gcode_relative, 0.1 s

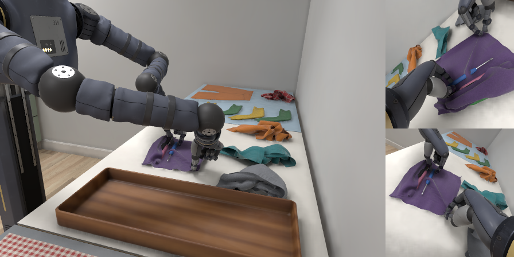R 596 -35 21, -24 4 -97, 5 100 3, 0, tips 16 40 123, 18 54 125, 6 45 63, -10 43 56, -22 42 51. L 481 117 18, 0 0 -100, -99 -12 0, 0, tips 15 -36 125, 16 -59 126, 7 -44 67, -10 -41 60, -21 -40 54. Base. Camera 781 -744 401, -25 91 -34, 96 28 4

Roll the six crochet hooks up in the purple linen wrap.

T2 G91 G1 X-0.4 Y4.9 Z0.1 A0.0 B0.0 C0.0 S0.5
